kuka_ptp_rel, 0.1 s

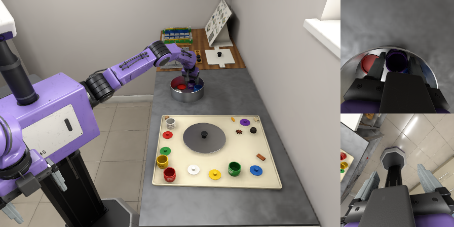R joints 148 39 64 106 97 115 -160, 401 -137 369, 0 0 -100, 0 -100 0, 94. L joints 135 66 -76 60 50 -44 13, 50 873 38, -10 31 -95, 95 31 0, 56. Torso joints 782. Base. Camera 840 -132 857, -54 54 -64, 74 67 -6

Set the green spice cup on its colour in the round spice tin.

L: PTP_REL {A1 1.08, A2 -1.22, A3 -1.71, A4 0.82, A5 0.81, A6 -0.96, A7 -0.16}
